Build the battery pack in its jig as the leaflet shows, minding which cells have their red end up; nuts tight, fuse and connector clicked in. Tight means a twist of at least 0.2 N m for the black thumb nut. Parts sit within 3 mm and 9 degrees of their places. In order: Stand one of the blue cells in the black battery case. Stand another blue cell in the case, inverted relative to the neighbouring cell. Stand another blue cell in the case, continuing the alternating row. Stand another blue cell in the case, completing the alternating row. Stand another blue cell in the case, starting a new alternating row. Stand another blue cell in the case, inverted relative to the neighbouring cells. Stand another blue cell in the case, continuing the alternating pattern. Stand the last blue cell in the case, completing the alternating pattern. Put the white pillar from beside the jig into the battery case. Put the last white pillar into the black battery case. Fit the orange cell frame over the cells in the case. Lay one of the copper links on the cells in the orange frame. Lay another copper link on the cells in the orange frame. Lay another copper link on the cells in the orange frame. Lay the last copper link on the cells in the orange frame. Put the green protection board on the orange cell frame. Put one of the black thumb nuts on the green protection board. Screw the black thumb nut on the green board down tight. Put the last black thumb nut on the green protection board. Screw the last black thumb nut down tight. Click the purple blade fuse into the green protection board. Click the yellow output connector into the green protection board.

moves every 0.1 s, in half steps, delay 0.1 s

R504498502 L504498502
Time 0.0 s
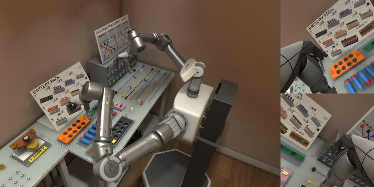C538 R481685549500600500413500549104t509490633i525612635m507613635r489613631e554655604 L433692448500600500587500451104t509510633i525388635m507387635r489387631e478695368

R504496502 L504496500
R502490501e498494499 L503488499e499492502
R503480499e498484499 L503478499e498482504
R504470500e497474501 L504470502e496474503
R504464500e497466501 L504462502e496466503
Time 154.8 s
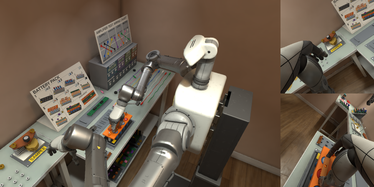C538 R480731458499600501447500415036t513515634i517585635m507548570r489546561e537665554 L433690380500600500589500454104t509510633i525388635m507387635r489387631e493631287

Rt500499500i500501500
R503494499
R503484499t500499500i500501500
R501472494t500499500i500501500
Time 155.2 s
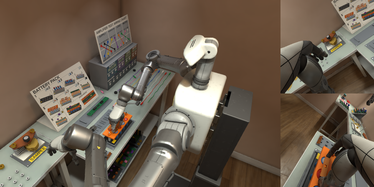C538 R480731458499600501447501415037t513514634i517586636m507548570r489546561e537665554 L433690380500600500589500454104t509510633i525388635m507387635r489387631e493631287

R497466461503498508500t499497500i500503500m500500501
R492468420507498517500t499496500i500506500m500499505r500499505
R490482397510498520500m500499507r500498507
R487500389508498520500m500499507r500498507e431550413
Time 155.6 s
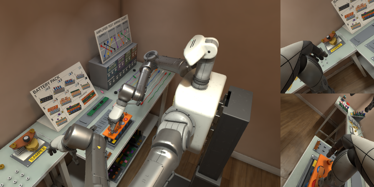C538 R478725450493600504447500415042t512511634i517590636m507548572r489545563e531666549 L433690380500600500589500454104t509510633i525388635m507387635r489387631e493631287

R486520391508496520500m500500505r500499504
R486536400507496521500r500500503
R489560421507498521500
R490574444508498520500
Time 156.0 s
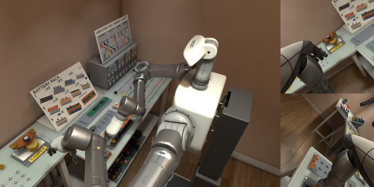C538 R474728427479597510449498414045t512509634i517592636m507547579r489543570e518678530 L433691380500600500589500454104t509510633i525388635m507387635r489387631e493631287

R494562471504498515500m500500501
R500540491502498510500
R501520503
hold
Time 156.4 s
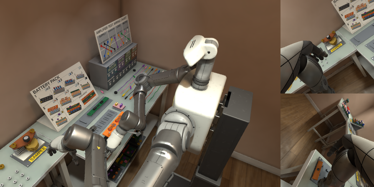C538 R472741420469594514450497413045t512509634i517593636m507547580r489543571e519690521 L433690380500600500589500454104t509510633i525388635m507387635r489387631e493631287

hold
hold
R499506502501502498500
R496516505
R493522505501502498500
